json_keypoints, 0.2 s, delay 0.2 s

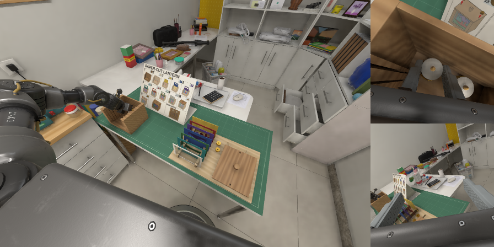R 413 -438 383, 83 55 -7, 54 -83 -15, 110. L 612 594 53, 57 14 -81, 10 -99 -10, 37. Base. Head 18 49. Camera 124 24 644, 62 20 -76, 31 -95 0
{"right": {"points": [314.0, -504.8, 391.1, 378.3, -384.5, 392.3, 448.7, -492.1, 373.2]}, "left": {"points": [542.7, 576.4, 149.4, 614.5, 565.6, 49.8, 608.7, 621.5, 55.5]}, "base": [0.0, 0.0, 0.000], "head": [0.317, 0.861]}

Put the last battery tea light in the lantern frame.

{"right": {"points": [313.8, -504.7, 391.6, 378.0, -384.3, 392.8, 448.5, -491.9, 373.7]}, "left": {"points": [542.9, 577.0, 146.1, 614.5, 570.2, 47.0, 609.4, 618.3, 52.0]}, "head": [0.316, 0.861]}
